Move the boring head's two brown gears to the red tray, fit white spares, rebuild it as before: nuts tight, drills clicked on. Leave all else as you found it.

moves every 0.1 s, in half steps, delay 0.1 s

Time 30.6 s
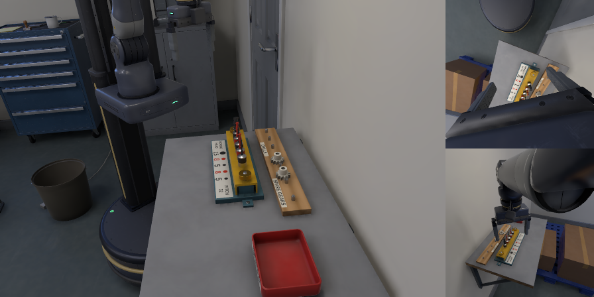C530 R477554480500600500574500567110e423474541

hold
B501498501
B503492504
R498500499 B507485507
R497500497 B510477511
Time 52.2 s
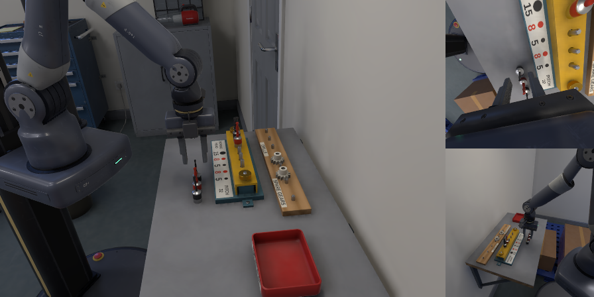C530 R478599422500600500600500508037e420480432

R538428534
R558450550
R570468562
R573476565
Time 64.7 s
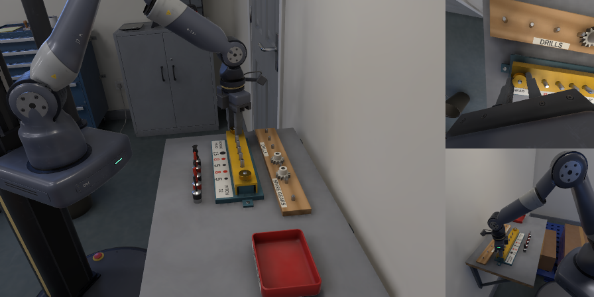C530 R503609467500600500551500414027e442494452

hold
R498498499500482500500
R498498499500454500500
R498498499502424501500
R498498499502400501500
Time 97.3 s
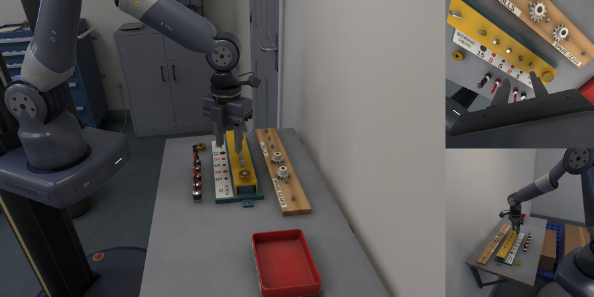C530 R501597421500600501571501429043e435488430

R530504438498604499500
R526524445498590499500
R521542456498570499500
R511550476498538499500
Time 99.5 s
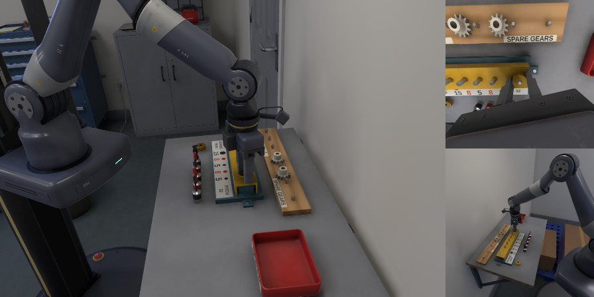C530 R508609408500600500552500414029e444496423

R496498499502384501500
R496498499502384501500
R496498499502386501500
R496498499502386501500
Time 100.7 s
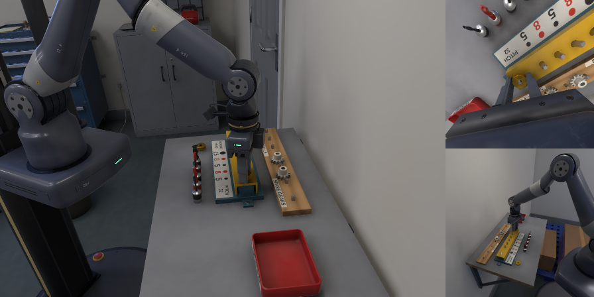C530 R507609408500600500502500600029e444496423

R498498499502388501500
R498498499502388501500
R498498499502384501500
R498498499502384501500
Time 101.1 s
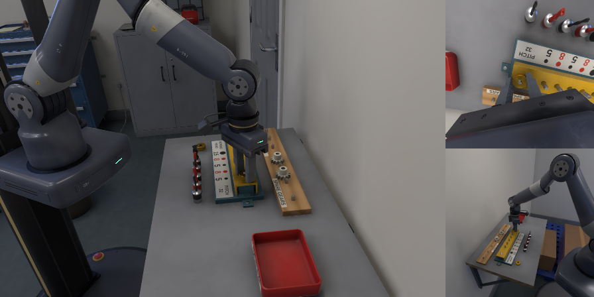C530 R507609408500600500426500567029e444496423

R498498499502388501500
R498498501502386501500
R498498501502384501500
R498498501502384501500
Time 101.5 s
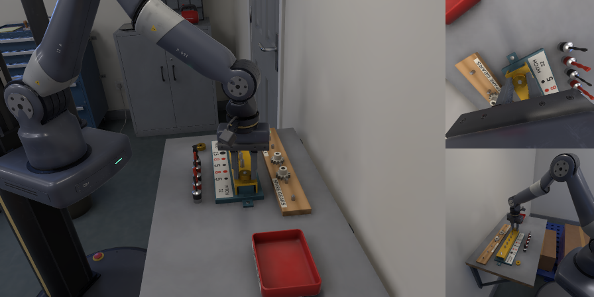C530 R508609408500600500401500488029e444496423

R498498501502390501500
R498498501500404500500
R496498499500432500510
R496498499500486500509
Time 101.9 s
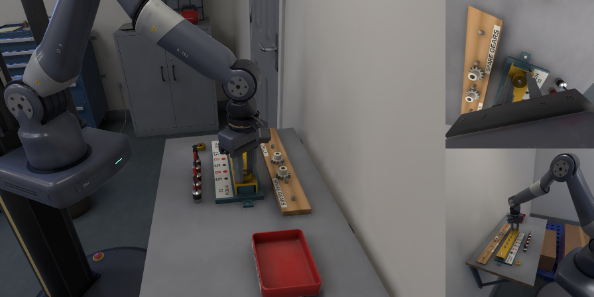C530 R508609408500600500436500423029e444496423

R498498499500542500500
R498498499500582500500
R498500499500602500500
R498498499500610500500
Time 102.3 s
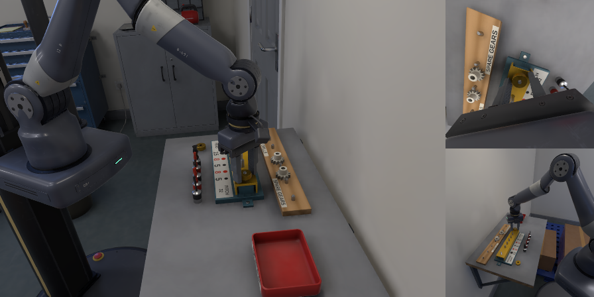C530 R507608408500600500413500451038e444496423

R498498499500610500500
R498498499498610499500
R498500499498612499500
R498498501500612500500
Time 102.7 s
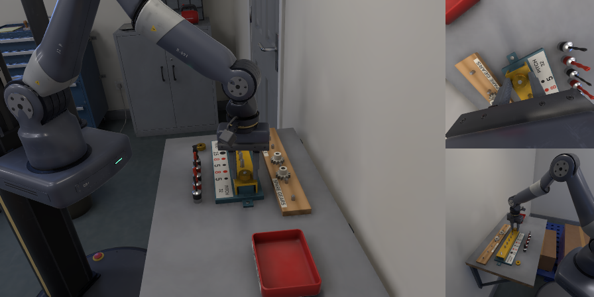C530 R507609408500600500405500531038e444496423

R498498501500612500500
R498498499500610500500
R498498499500612500500
R498498499500610500500
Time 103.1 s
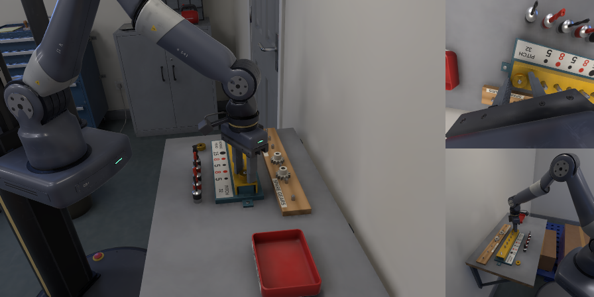C530 R507608408500600500459500591038e444496423

R498500499500610500500
R498500499500610500500
R498498499500612500500
R498498499500612500500
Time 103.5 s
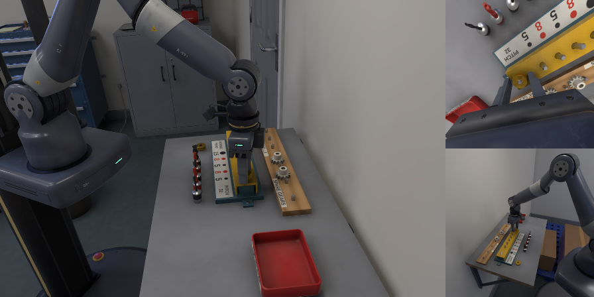C530 R508609408500600500540500591038e444496423

R498498499500610500500
R498498499500610500500
R498498499498610499500
R498498499498612499500
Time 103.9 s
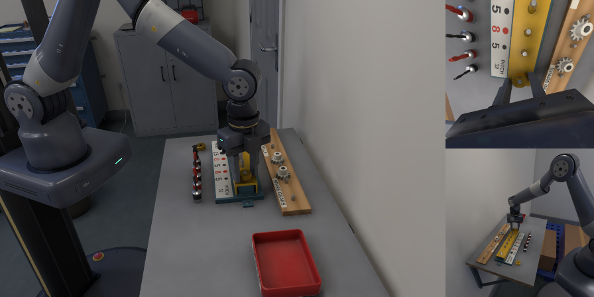C530 R508608408500600500595500532038e444496423

R496498499500610500500
R496498499500610500500
R498500499500610500500
R498500501500610500500
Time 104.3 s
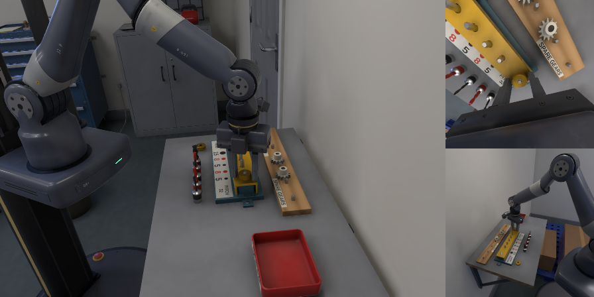C530 R507608408500600500587500451038e444496423

R498498499498608499500
R498498499498592499500
R498498499500570500500
R498498499500540500500
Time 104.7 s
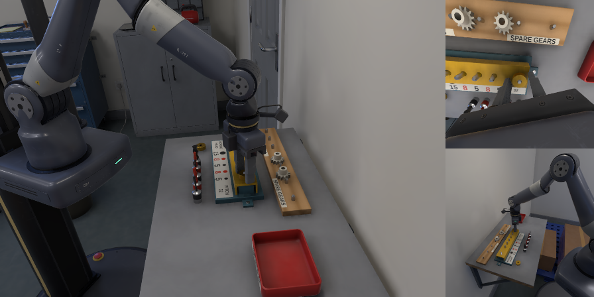C530 R507609408500600500532500405038e444496423

hold
hold
hold
R498500499500472500462
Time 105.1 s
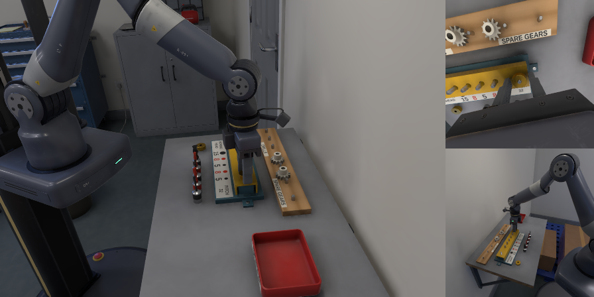C530 R507608408500600500521500402038e444496423

R498500499500442500500
R498498501500416500500
R498498499502398501500
R498498499502390501500
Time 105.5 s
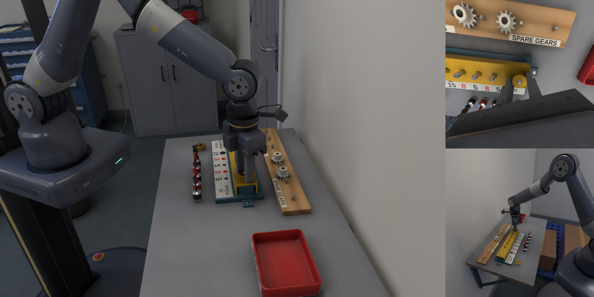C530 R507609408500600500563500423027e444496423

R498498499502388499500
R498498499502388501500
R498498499502388501500
R498498499502390501500
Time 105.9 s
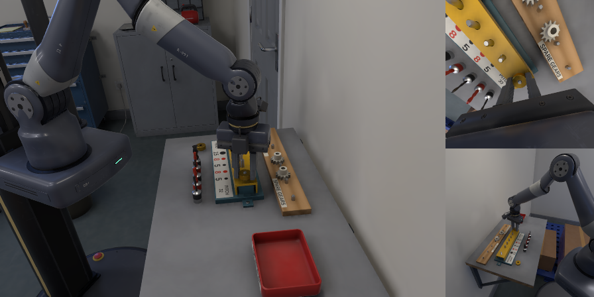C530 R507609408500600500600500496027e444496423

R498498499502390501500
R498498499502390501500
R498498499502390501500
R498498499502390501500
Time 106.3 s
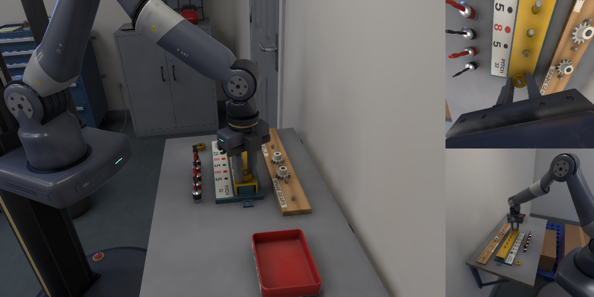C530 R507609408500600500570500571027e444496423

R498498499502390501500
R498498499502390501500
R498498499502388501500
R498498499502388501500
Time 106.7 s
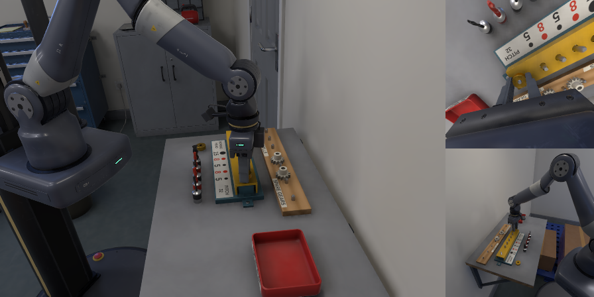C530 R507608408500600500495500600027e444496423

R498498499502388501500
R498498499502390501500
R498498499502388501500
R498498499502388501500
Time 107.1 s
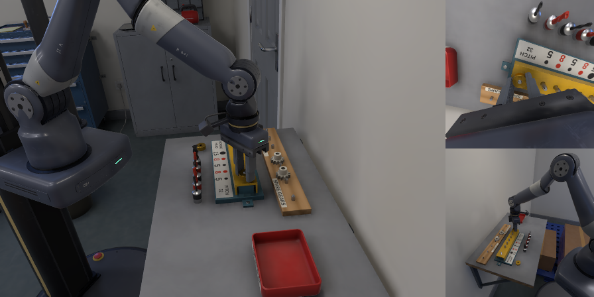C530 R507608408501600500423501564027e444496423

R498498499502388501500
R498498499502388501500
R498498499501390502500
R498498499499390502500
